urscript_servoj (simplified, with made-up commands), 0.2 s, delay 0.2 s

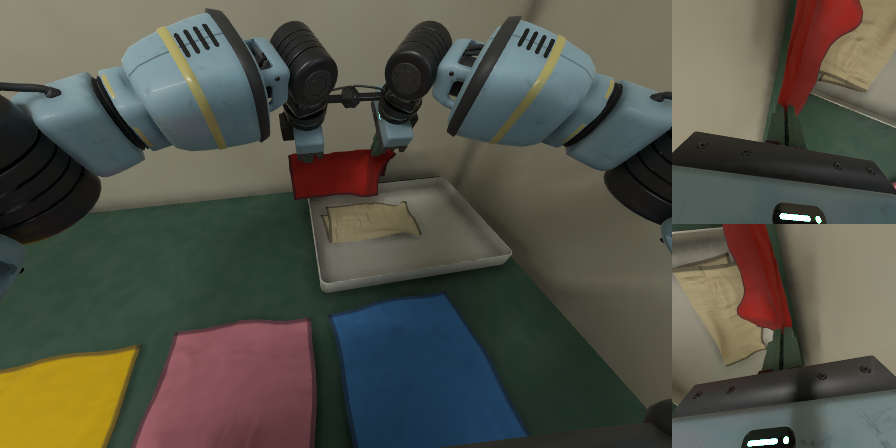R joints 132 27 -87 80 75 -78 -40, 691 -141 196, 51 6 -86, 86 6 51, 2. L joints 134 6 -90 67 74 -83 -23, 679 13 194, 50 4 -87, -86 -8 -50, 2. Torso joints 337. Base. Head -5 45. Camera 218 -7 440, 70 -6 -71, -9 -100 0
right: servoj([2.2980, 0.4771, -1.5172, 1.3952, 1.3035, -1.3579, -0.7047])
right: rq_move(250)
left: servoj([2.3390, 0.1046, -1.5767, 1.1624, 1.2829, -1.4562, -0.4050])
left: rq_move(250)
set_torso([0.337])
set_base([0.000, 0.000, 0.0000])
set_head([-0.0886, 0.7855])

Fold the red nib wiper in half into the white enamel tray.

right: servoj([2.2671, 0.5654, -1.5065, 1.4006, 1.2298, -1.2636, -0.7607])
right: rq_move(255)
left: servoj([2.3217, -0.0475, -1.5942, 0.9790, 1.1961, -1.3870, -0.4142])
left: rq_move(255)
